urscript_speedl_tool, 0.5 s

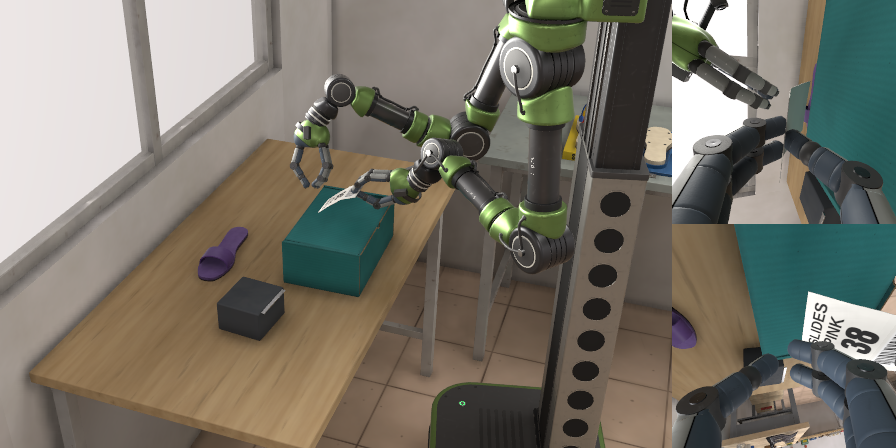R -65 1042 1939, -1 85 -52, 96 -14 -25, 8, tips 0 -13 145, 12 12 146, -12 12 146. L 52 1039 1889, -91 27 32, 25 96 -10, 0, tips 0 7 145, 12 -5 146, -12 -6 146. Base. Camera 1255, 0 51 86, 100 0 0

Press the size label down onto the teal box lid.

speedl(in_tool([0.000, 0.000, 0.000, 0.00, 0.00, 0.00]), a=5) # right
rq_move(239) # right
set_thumb([0.000, 0.000, 0.000]) # right
set_index([0.000, 0.000, 0.000]) # right
set_middle([0.000, 0.000, 0.000]) # right
speedl(in_tool([0.018, -0.002, 0.014, 0.02, 0.00, -0.01]), a=5) # left
rq_move(255) # left
set_thumb([0.000, 0.000, 0.000]) # left
set_index([0.000, 0.000, 0.000]) # left
set_middle([0.000, 0.000, 0.000]) # left
set_base([0.000, 0.000, 0.000])
